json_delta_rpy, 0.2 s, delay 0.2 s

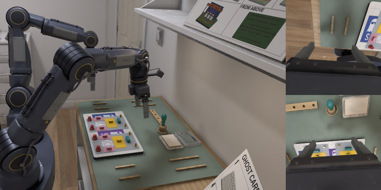R 535 -35 130, 15 0 -99, -1 -100 0, 104. L 372 285 130, 0 0 -100, 0 -100 0, 110. Base. Camera 185 -1009 626, 31 87 -39, 95 -31 7

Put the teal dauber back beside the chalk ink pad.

{"right": {"position": {"x": -7.4, "y": 0.3, "z": 3.0}, "grip": 1.00}}
